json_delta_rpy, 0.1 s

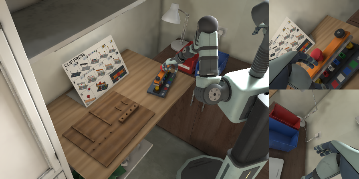R 427 -350 317, 0 0 -100, 100 0 0, 81, tips 13 -10 103, 18 89 104, 3 90 105, -11 90 102. L 476 203 152, 0 0 -100, -69 -72 0, 49, tips 12 -6 104, 20 -66 105, 4 -70 105, -9 -34 56. Base. Camera -574 757 1091, 70 -21 -69, -30 -96 0

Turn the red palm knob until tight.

{"left": {"position": {"x": 5.1, "y": 6.7, "z": 0.1}, "grip": 0.67, "middle": {"middle_x": 1.0, "middle_y": -0.7, "middle_z": -0.3}}, "base": {"forward": 0.0, "left": 0.1, "turn_left": 0.0}}
